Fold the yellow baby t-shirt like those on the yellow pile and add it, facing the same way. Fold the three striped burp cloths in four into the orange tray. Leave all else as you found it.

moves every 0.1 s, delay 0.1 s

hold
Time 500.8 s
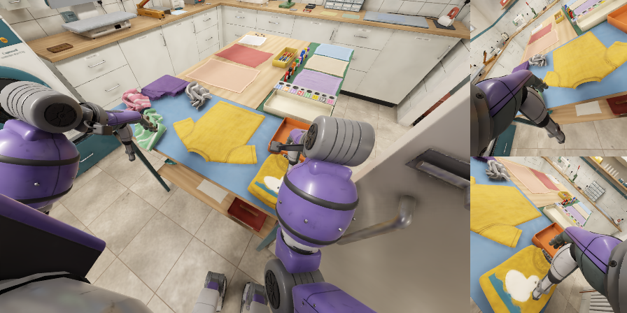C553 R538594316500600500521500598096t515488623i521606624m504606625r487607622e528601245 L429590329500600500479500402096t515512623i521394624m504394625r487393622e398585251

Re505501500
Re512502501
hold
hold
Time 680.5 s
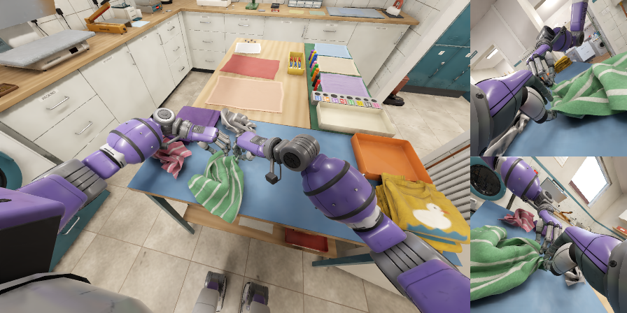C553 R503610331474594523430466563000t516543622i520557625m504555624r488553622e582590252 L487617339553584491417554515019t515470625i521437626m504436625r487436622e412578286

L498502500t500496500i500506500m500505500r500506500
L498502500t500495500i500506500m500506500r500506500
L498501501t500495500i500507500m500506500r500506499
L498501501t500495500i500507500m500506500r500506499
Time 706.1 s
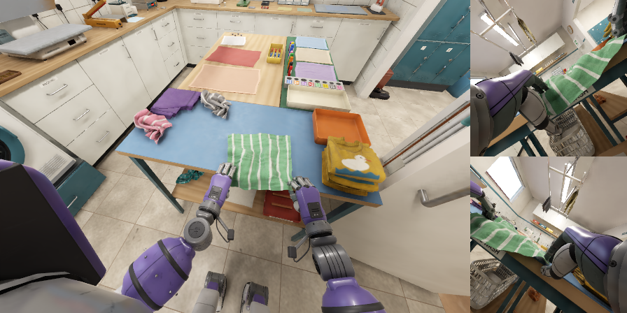C553 R547624309492564576493423564010t515532624i521555626m504559625r487558622e562598184 L495632320521571568479571433081t515501624i522406625m504405626r487406622e428602219

R500498502t500505500i500493499m500495500r500494500 L499501509m500503500
Rt500505500i500494499m500495500r500494500 L499501508
Rt500505500m500494500r500494500 L500501507
Rt500506500m500495500
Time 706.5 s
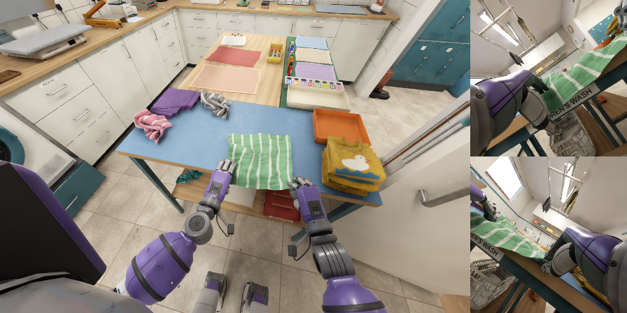C553 R547623309492564576493423564001t515535625i521549625m504553626r487551622e562599185 L494632324521571568479571433080t515501624i521406625m504406625r487406622e428602221

Rt500508499m500494499 L500502502
Rt500507498i500497499m500498499
Rt501515495i499492497m500496498
Rt502522492i499488495m500494497
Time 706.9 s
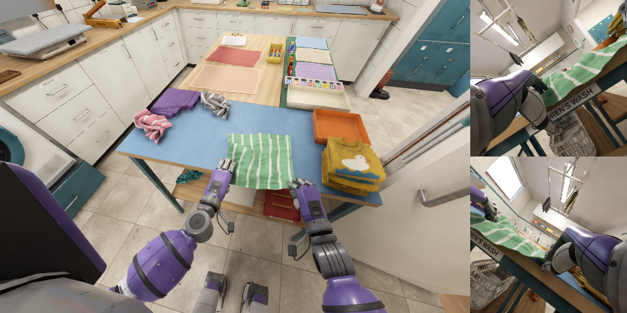C553 R547623309492564576493423564000t515536626i521549625m504549626r487547622e562599185 L494632324521571568479571433081t515501624i521406625m504405625r487406622e428602222

Rt502524491i498486494m501493497 Lm500503500
Rm501494497
Ri496487494
Ri494489495
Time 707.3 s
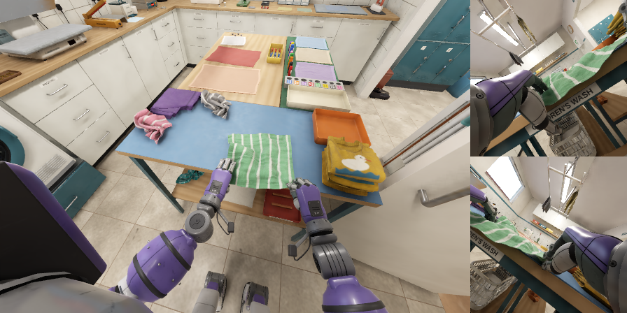C553 R547623309492564576493423564000t516539625i525547625m505548625r487547622e562599185 L494632324521571568479571433081t515501624i521406625m504405625r487406622e428602222

hold
R500500501t504517494i501490496m500496498
Rt503513496i502492497m500497498
Rt503509497i502494498m500498499
hold
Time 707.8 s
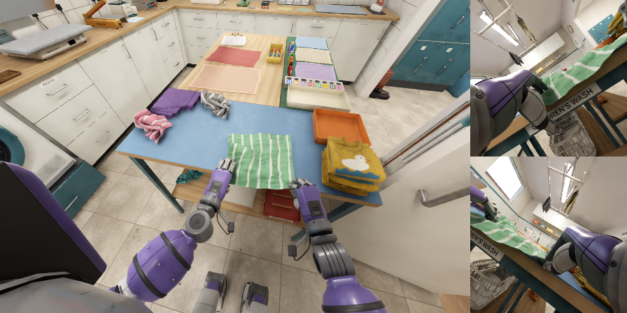C553 R547623309492564576493423564000t513539625i521548625m504549625r487547622e562599185 L494632324521571568479571433081t515501624i521406625m504405625r487406622e428602222

Rt502511496
Rt502512496i498493497m500497498 L499501501500500499500t500497500i500503500m500505500r500502500
L499497502502500499500t500492500i500509500m500509500r500508500
L499494502504500499500t500488500i500512500m500512500r500511500
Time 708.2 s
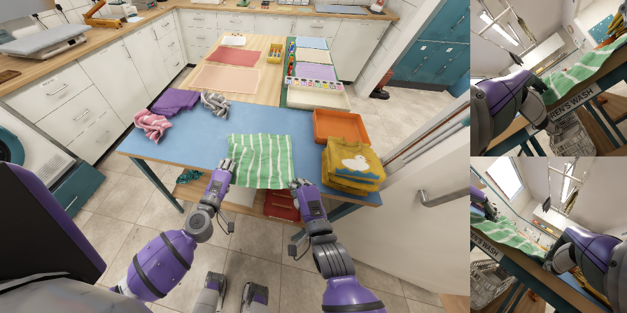C553 R547623309492564576493423564000t513538625i521548625m504549625r487547622e562599185 L494631324521570568479572433078t515499624i521407625m504407625r487407622e428602222

Rt502510497i500495498m501497499 L499492500504500499500t500488500i500512500m500512500r500511500
L498491498t500489500i500512500m500512500r500512500
L498491497t500491500i500505500m500505500r500505500
Rt502512497i499494498 L498493496t500497500i500505500m500505500r500505500
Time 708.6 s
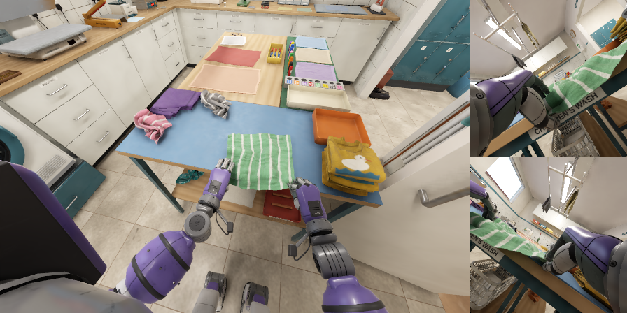C553 R547623309492564576493423564000t513538625i521547625m504549626r487547622e562599185 L494628324522567571480574436052t515487624i521421625m504421625r487419622e428602221

Rt502512496 L497495496t500497500r500503500
Rt502511497i499495498 L497496496m500501500r500506500
Rt502510497 L497498496t501489498i500506499m500503499r500507500
L498499495t500498500i500501500m500501500r500501500
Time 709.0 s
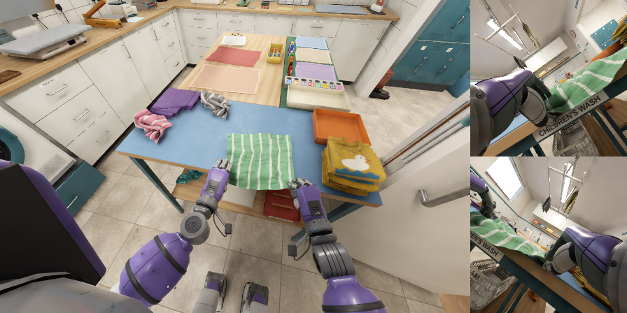C553 R547623309492564576493423564000t514538625i522549625m504549626r487547622e562599185 L493626322522567571480574436041t515481624i521426625m504425625r487427622e426601219

L498499496t500501500i500499500r500497500
L498499497
L498500497
L498501497
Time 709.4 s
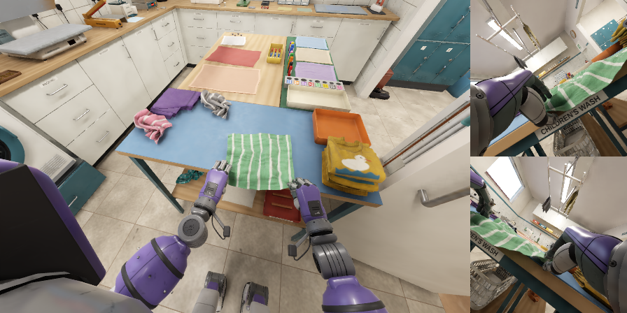C553 R547623309492564576493423564000t514538625i522549625m504549626r487547622e562599185 L492625321522567571480574436039t515480624i521426625m504426625r487425622e425600217

hold
hold
hold
L500500499t500495500i500504500m500505500r500506500
L500499498
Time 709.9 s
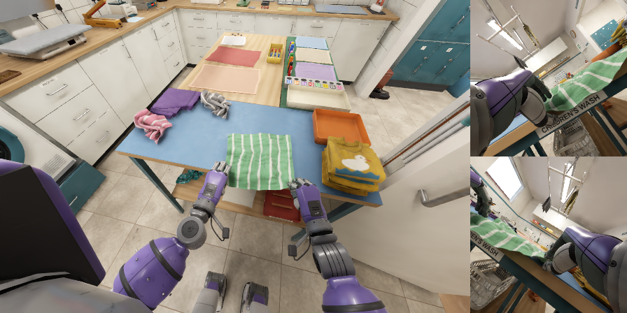C553 R547623309492564576493423564000t514538625i522549625m504549626r487547622e562599185 L491626320522567571480574436040t515480624i521426625m504426625r487425622e425600217

L501499497i500504500m500505500r500506500
L501499498t500496500i500504500m500505500r500506500
L501499498i500504500m500505500r500506500
L501499498t500496500i500504500m500505500r500506500
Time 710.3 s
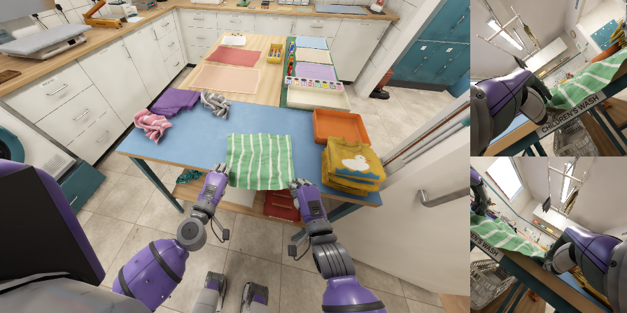C553 R547623309492564576493423564000t514538625i522549625m504549626r487547622e562599185 L492625319522567571480574436028t515475624i521432625m504433625r487433622e425600216

L501499497t500496500i500504500m500505500r500506499
L500499497t500496500i500504500m500505500r500506500
L500499497t500496500i500504500m500505500r500506500
L501499498t500496500i500505500m500505500r500505500
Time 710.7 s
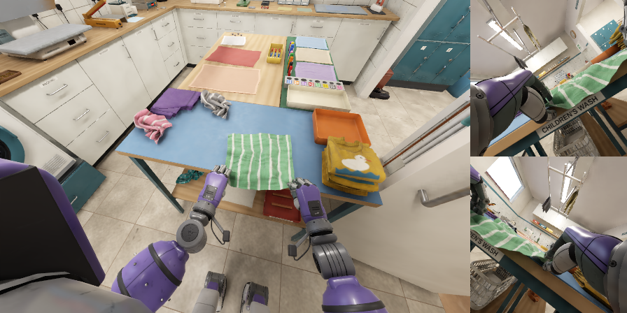C553 R547623309492564576493423564000t514538625i522549625m504549626r487547622e562599185 L492625318522567571480574436018t515470624i521437625m504439625r487441622e425599215

L501499498t500496500i500505500m500505500r500506500
L501499498t499496500i500505500m500505500r500506500
L501499497t499496500i500505500m500505500r500506500
L501499497t500495500i500505500m500505500r500506500
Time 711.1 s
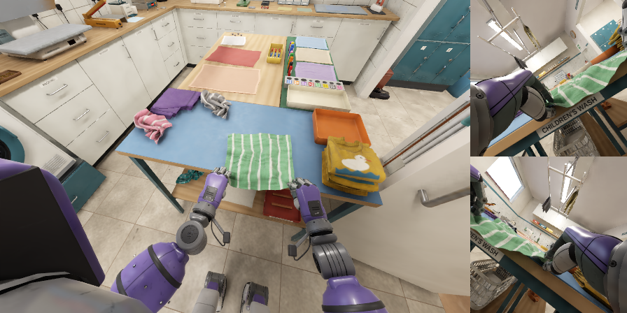C553 R547623309492564576493423564000t514538625i522549625m504549626r487547622e562599185 L492624317522567571480574436006t515465624i521443625m504446625r487449622e425599214

Lt500495500i500505500m500505500
Lt500495500i500505500m500505500
Lt500495500i500505500m500505500
Lt500494500i500506499
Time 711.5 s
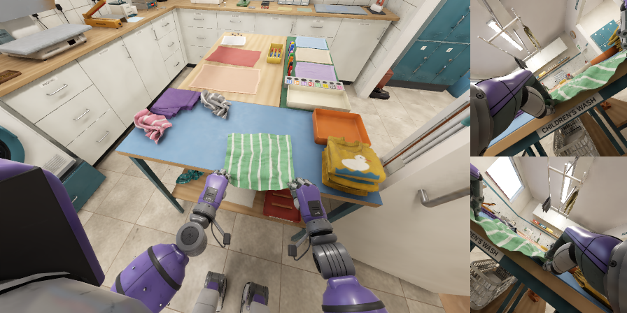C553 R547623309492564576493423564000t514538625i522549625m504549626r487547622e562599185 L492624316522567571480574436000t515462625i521447626m504451626r487453622e425599214

Lt500492499i500506498m500503499
Lt500493498m500503498
Lt501485495i499509497m500506497
Lt502478491i498513495m501508496
Lt502476490i498515494m501508496
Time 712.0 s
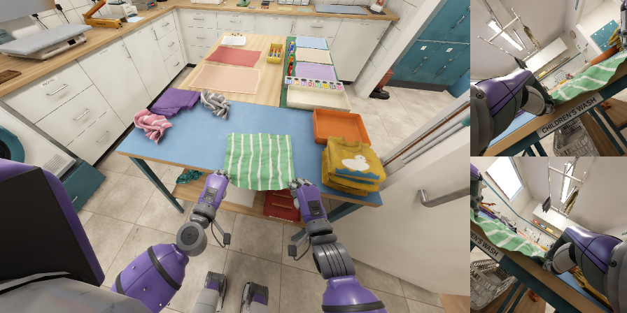C553 R547623309492564576493423564000t514538625i522549625m504549626r487547622e562599185 L492624316522567571480574436000t515461625i521449626m503452626r487453622e425599214

hold
hold
hold
R501495503495501500500 L499495503496499501500m501507496
R502489506491501500500 L499489505492498502500
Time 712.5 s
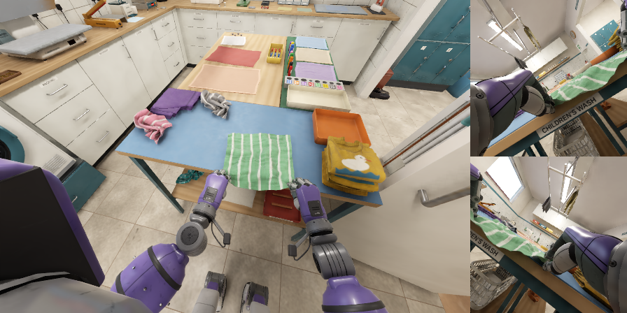C553 R547623309493565576493424565000t514538625i522549625m504549626r487547622e562599185 L492624316521567571480574436000t515460625i521451625m503453626r487453622e425599214

R502486508490501499500 L500487507490498503500
R502487509489502499500 L500488507489498503500
R502486510489502499500t502512496i498493497e516502518 L500488508489498503500
R502485511489501499500 L500488509490498503500
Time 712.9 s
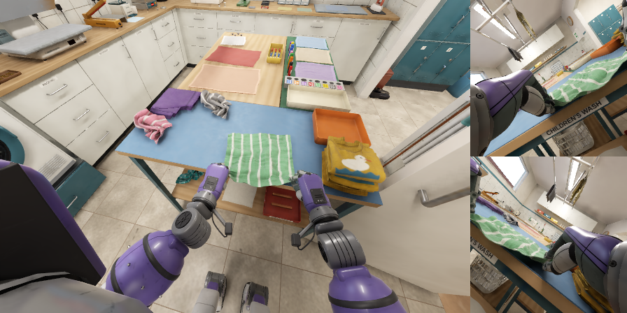C553 R548618312495576565494435576000t514538625i522549625m504549626r487547622e566599189 L492619319517578561480563425000t515460625i521450625m503453626r487453622e422600220

R503485512489501499500t502513496i499492497 L501487510490498503500
R503485514489502500500 L501486512489498503500
R503485515489502500500t502512496i499492497 L501486513489499502500
R503485516489501499500 L501486513490499502500
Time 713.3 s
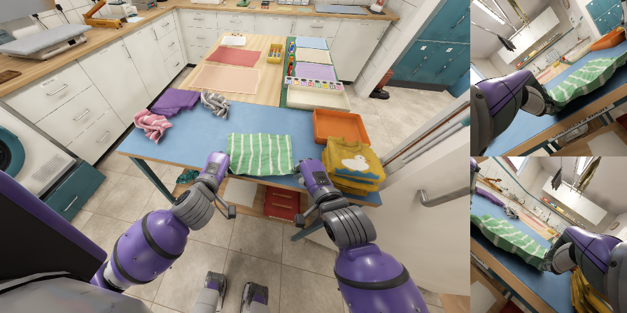C553 R549611318497586550496449586000t514538625i522548625m504549626r487547622e574601204 L492613324511588547479548415000t515460625i521450625m503453626r487453622e423602236

R504485517489501499500 L501485514490498502500
R503486517489502500500 L501485515489497503500
R503487519489502500500 L502486517489498503500
R503488520489501500500 L502488517490498502500
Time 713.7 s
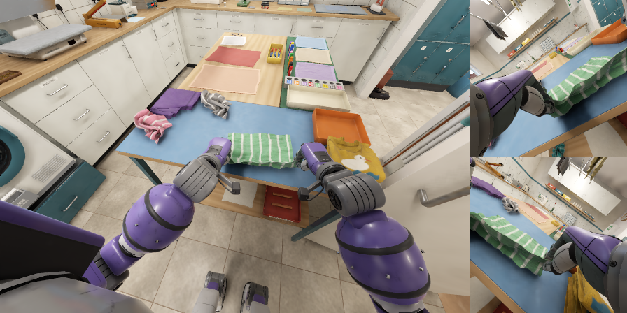C553 R551606325499593536498464593000t514538625i521549625m504549626r487547622e577602222 L492607330507594533481534408000t514460625i521450625m503453626r487453622e429604251

R503489521489501500500 L502489518490498502500e518497536
R502491522489502500500 L503490519490498502500e518495536
R503493523490502499500 L503493520490498502500
R503496524490501499500 L503496521490498502500
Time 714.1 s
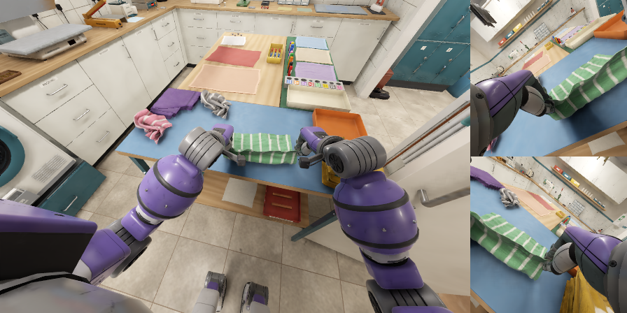C553 R552602332500597522499478597000t514538625i521549625m504549626r487547622e577599236 L493604336504598521482521404000t514460625i521450625m503453626r487453622e435602262

R503501524489501500500 L503500521489498502500
R503504524489502501500 L503503520489498501500
R503505523490502500500 L503505520490498501500
R502507521490502500500t502514496i499491497m500496498 L503507519490498502500
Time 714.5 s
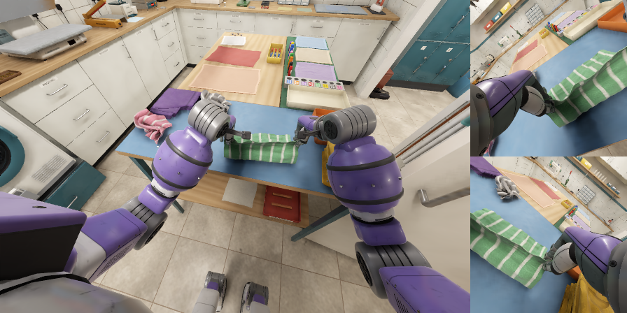C553 R553603343500600505502495600000t514538625i521549625m504549626r487547622e574593255 L494605345501600503485503401000t514460625i521450625m503453626r487453622e445598276

R502509520490502500500t502512496i499492497 L503508517490498502500e507487522
R502511520489501500500 L503510516490498501500e501485523
R502512519489501500500t502512496 L501511517490498501500e503487520
R502513519490501501500e497482523 L502512516490498501500e509488517
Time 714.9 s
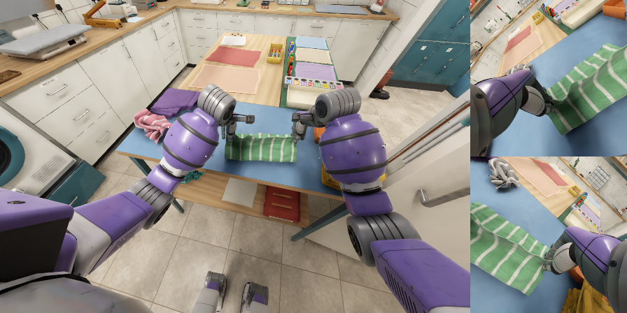C553 R554607351500599488504512599000t514539625i522549625m504549626r487547622e571586266 L495609352498599488488488401000t514459625i521450625m503453626r487453622e447592285

R502513518490502501500t502515495i498491496e501478523 L503511515490498501500e507486517
R503512517490502501500t502513496i498492497e501475523 L503511514490498501500e503483519
R502512516490502501500t502515495i498491496e498475523 L501511514490498501500e502482519
R502511514491502500500t503516494i499489495m500495497e493477522 L501510513491498501500e502483518
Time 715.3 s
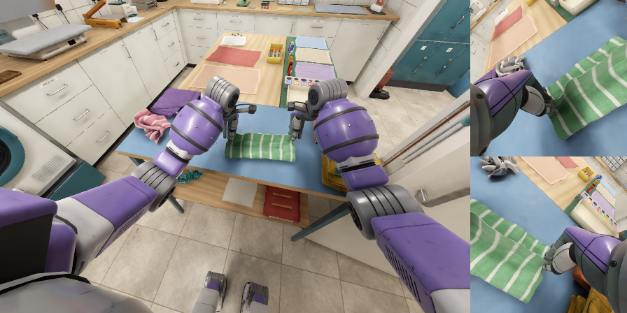C553 R555612357498597475506525597000t513539625i521550625m504549626r487547622e571579274 L496613357497597474491474404000t514459625i521450625m503453626r487453622e449587291

R502506509494501500500t503518493i499488495m500494497 L501506508
Rt503520492i498487494 L500502503498499500500
Rt502514496i497491497m501496498
R500500499t502510497i498493497 L500499499
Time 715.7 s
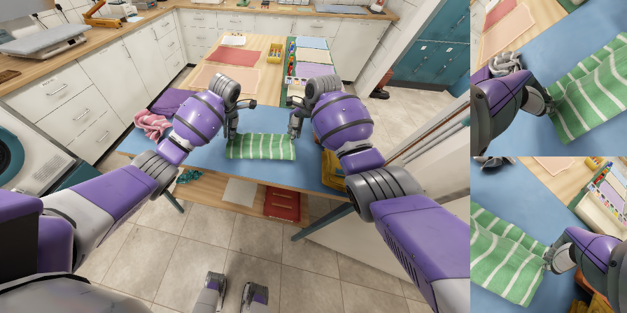C553 R555614360498595468507532594000t513540624i521549625m503549626r487547622e569572280 L496615360497595468493468406000t514459625i521450626m503453626r487453622e450582296

Ri499492497
hold
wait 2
R500503504 L500503503
R500506507 L500505506
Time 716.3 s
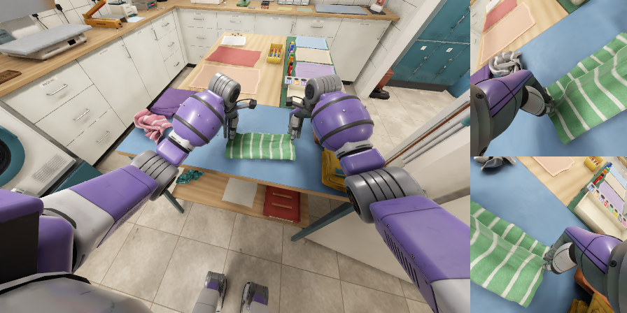C553 R555614360498595468507532594000t513540625i521549625m504549626r487547622e568572280 L496615360497595468493468406000t514459625i521450626m503453626r487453622e450583296

R499508511501500500500 L500507508501500500500
R499509512 L500508509
R500509512 L500510509
R500510511 L500510509
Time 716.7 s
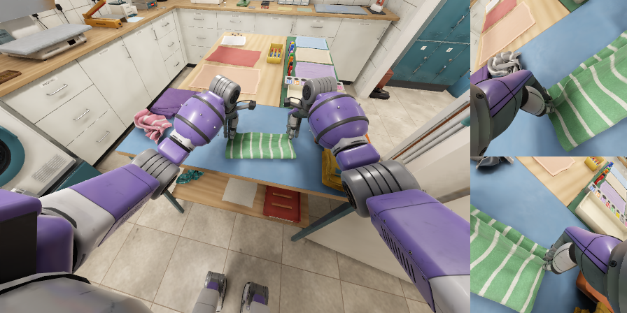C553 R555618364498595468507532595000t513540625i521549625m504549626r487547622e565569283 L496618363497595469493468405000t514459625i521450626m503453626r487453622e451582297

R500509510 L500509508
R500509508 L500507506501500500500
R500504505501500500500 L500504503
hold
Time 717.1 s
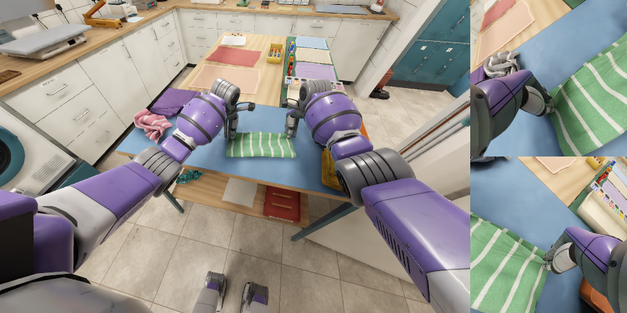C553 R555622368498595468507532595000t513540625i521549625m504549626r487547622e562566286 L496622366497595469493469405000t514459625i521450626m503453626r487453622e452581297

R500500500
hold
hold
hold
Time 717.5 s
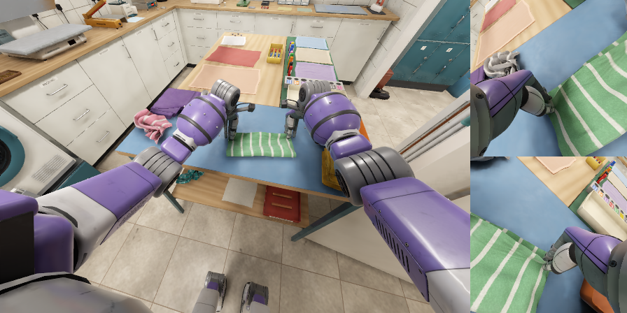C553 R555622368498595469507531595000t513540625i521549625m504549626r487547622e562566286 L496622366497595469493469405000t514459625i521450626m503453626r487453622e452581297

R500500501505500499500t502509497i499494498m500498499r500501500 L500500501504500500500t503481492i498511495m501505496r500498500
R500500502509500499500t502501498i500503500m500505499r500508500 L500500502509500499500t502493497i500499500m501496499r500492500
R500501501511500499500t502492500i500513501m500513500r500513501 L500501502511500499500t501507499i500489500m501487500r499485500
R500500502511500499500t502490500i500516501m500516501r500516500 L500500503511500499500t501512500i501485500m500482501r500485500
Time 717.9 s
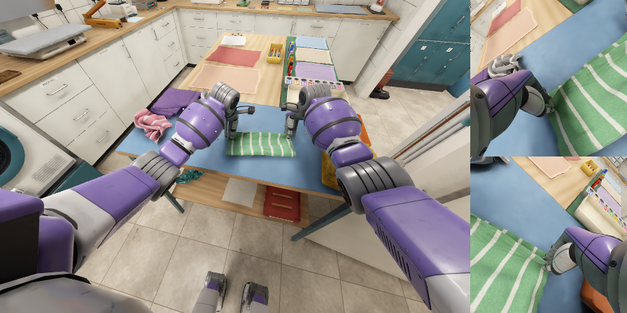C553 R555622369499597477507523597000t513538624i521550625m504552625r487552622e564570283 L496622367498597477493477403000t514459624i521448626m503450625r487449622e451583296

R500501502511500499500t501490500i499512498m500512500 L501500502511500499500t501515500i500485499m501485500r501489500
R500500503510500500500i500510499r500507499 L501500503510500499500t500509500i500492499m500493499r501494500
R501500504506500500500t500498500i500505499 L500500505506500500500t500503500i500498500
R501500506i500502500r500501500 L500500508503500500500
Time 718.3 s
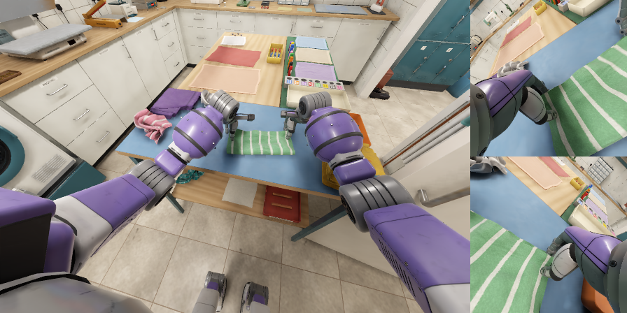C553 R555622371499600492507508599022t515528624i521565625m504566625r487565622e567577277 L496622369499600492492492401024t515473624i521434625m504434625r488435622e448587292

R500500507i500499500 L501500510t500499500
R500500507 L501500511
R500499507 L501499510
R501499506 L501499510
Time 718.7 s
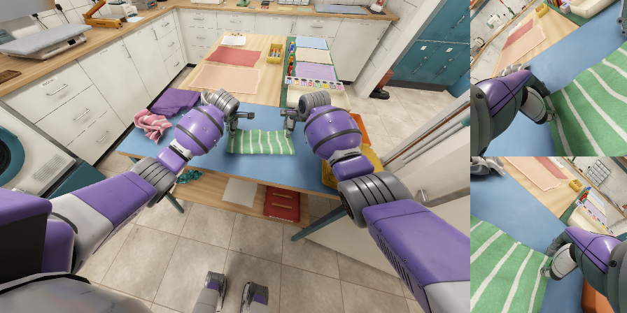C553 R555622374500600493507507599023t515528624i521566625m504566625r487566622e566575279 L497622373499600493492493401023t515472624i521435625m504434625r487434622e449585294

R501499506 L501500510
R500499506 L501499510
R500500504
hold
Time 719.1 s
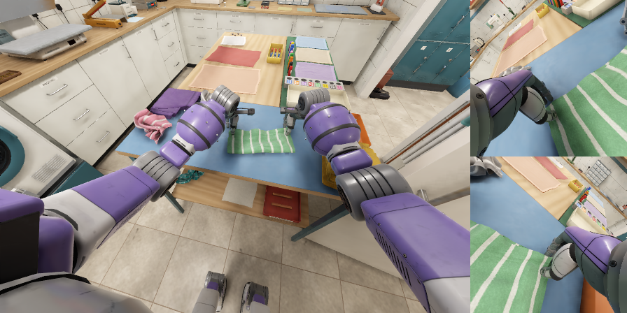C553 R555622376500600493507507599023t515528624i521565625m504566625r487566622e564573281 L497622377499600493493493401023t515472624i521435625m504434625r487434622e451583296

hold
hold
R501493499502499500500t500494500i500506500m500506500r500506500 L501495501500506500500t500506500i500494500m500494500r500494500
R501485499503499500500t500493500i500507500r500507500 L502489500500513499500t500507500i500493500r500493500
R502480496503499500500m500505500 L504485499501517499500
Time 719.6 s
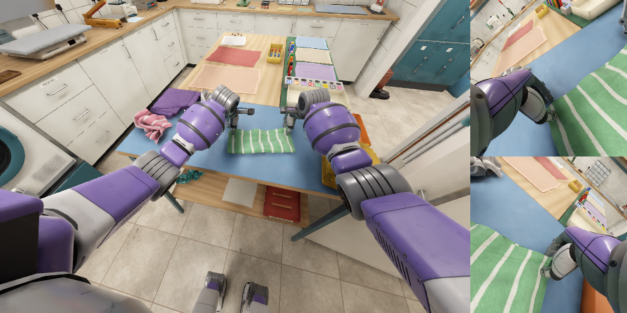C553 R556621376500600494507506600025t515527624i521567625m504567625r487567622e565573281 L497621377499600493489493401025t515473624i521433625m504433625r487433622e451583296

R503479493503498500500 L506486497501517499500
R505479489503498500500 L508486496500516499500
R506479487503498500500 L511487494500516499500
R507479484503498500500 L513488493500516499500m500499500
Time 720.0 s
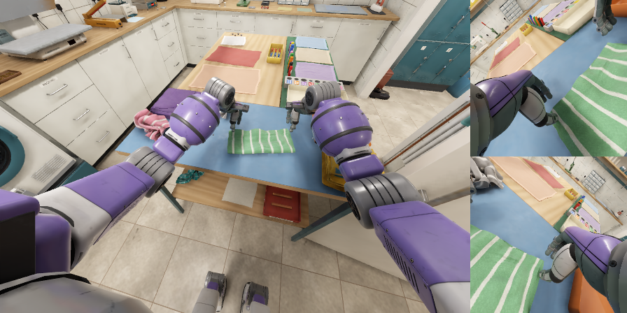C553 R557612373500600499504501600036t515521624i521572625m504572625r487573622e570575277 L500615376499600494466494406036t515478624i521428625m504428625r487427622e448581298

R508479481503499500500 L515488492501516499500
R509481478503499500500 L517489491501516499500
R509482476503498500500 L518491490500516500500
R510483474503498500500 L519492490500516500500
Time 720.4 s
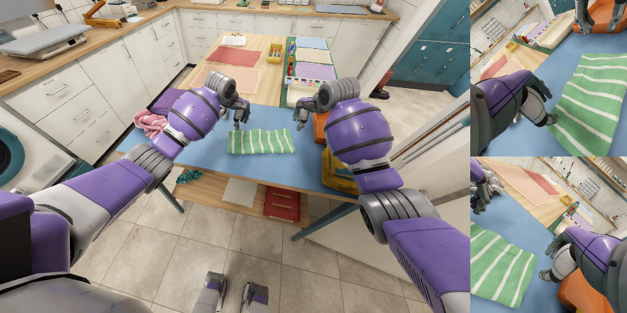C553 R561602365500600504502496600036t515521624i521572625m504572625r487573622e579580269 L507610372498600496442496419036t515479624i521428625m504427625r487427622e448579299

R510485473503498500500e521505478 L520493489500517499500
R510487472503498500500 L521495489500517499500
R510487472503498501500 L521495489500516499500
R509490472502498501500 L521496489501515499500
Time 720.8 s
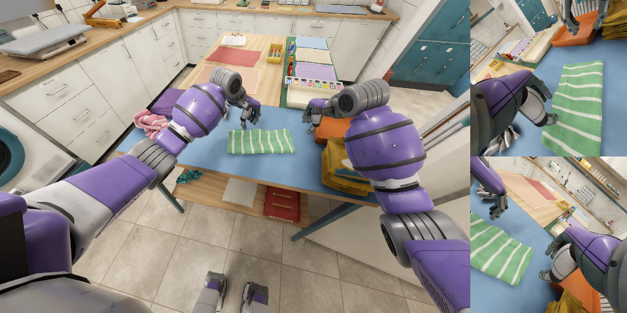C553 R565596353500600510499490600036t515521624i521572625m504572625r487573622e587583259 L515607368498600497424496435036t515479624i521428625m504427625r487427622e451577301

R509492472502498500500 L522497489501516499500
R508493474503499500500 L522498489500516499500
R507494475503499500500 L521499489500516499500
R506496476503498500500 L520499490501516499500
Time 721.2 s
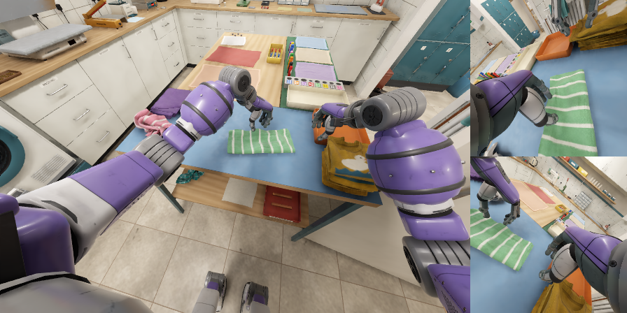C553 R569592342500599514497486599036t515521624i521572625m504572625r487573622e593585248 L525606363499600498411498455036t515479624i521428625m504427625r487427622e456575302

R506497477502498500500 L520500491501516500500
R505498479501499500500 L521501491500517499500
R504499483 L520502491500516499500
R502500490 L518503492500516499500
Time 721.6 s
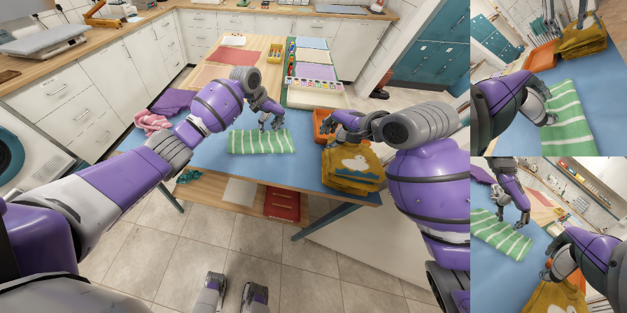C553 R571591332499598517495483598036t515521624i521572625m504572625r487573622e597585240 L533606359499600499402499478036t515479624i521428625m504427625r487427622e463572304

R501500497 L517502493501516499500
L516503494501513500500
L515503495500510500500
L513504496500506500500
